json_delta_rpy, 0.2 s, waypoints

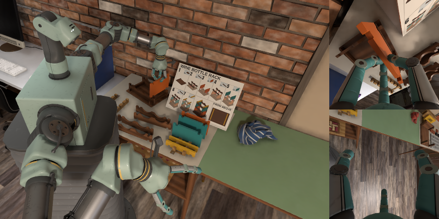R 408 -306 397, 61 26 -75, 56 -81 18, 142, tips 0 -82 147, 71 41 147, -71 41 147. L 394 599 169, 0 1 -100, 71 -70 -1, 5, tips 0 17 146, 6 -5 143, -6 -5 143. Base. Camera 323 -710 1020, 7 76 -64, 100 -4 6

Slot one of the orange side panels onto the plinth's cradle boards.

{"right": {"position": {"x": 0.0, "y": -0.3, "z": -0.1}, "rotation": {"roll": 0.0, "pitch": -0.1, "yaw": 0.0}}, "left": {"position": {"x": -1.9, "y": 2.1, "z": -6.0}, "grip": 0.11, "thumb": {"thumb_x": 0.0, "thumb_y": -31.9, "thumb_z": -22.0}, "index": {"index_x": -8.0, "index_y": 21.1, "index_z": -11.1}, "middle": {"middle_x": 7.0, "middle_y": 20.1, "middle_z": -10.1}}, "base": {"forward": -0.1, "left": 0.3, "turn_left": -0.1}}
